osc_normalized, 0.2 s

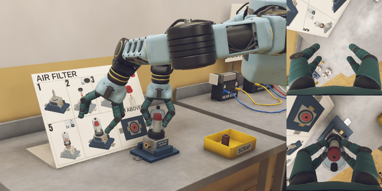R 377 -32 117, 0 0 -100, -99 -12 0, 32, tips 19 -24 130, 19 24 130, -19 25 130, -19 -25 130. L 518 194 178, 40 -6 -92, -92 2 -40, 70, tips 19 44 131, 19 -43 131, -19 -42 131, -19 43 131. Base. Camera 190 1329 585, 17 -95 -27, -98 -19 6

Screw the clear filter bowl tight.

[-0.002, -0.002, 0.000, 0.000, 0.001, -0.075, 0.67, 0.000, 0.005, 0.004, 0.000, 0.012, 0.002, 0.000, 0.016, 0.002, 0.000, -0.014, 0.002, 0.000, 0.000, 0.000, 0.000, 0.000, 0.000, -0.27, 0.000, 0.000, 0.000, 0.000, 0.000, 0.000, 0.000, 0.000, 0.000, 0.000, 0.000, 0.000, 0.000, 0.000, 0.000]
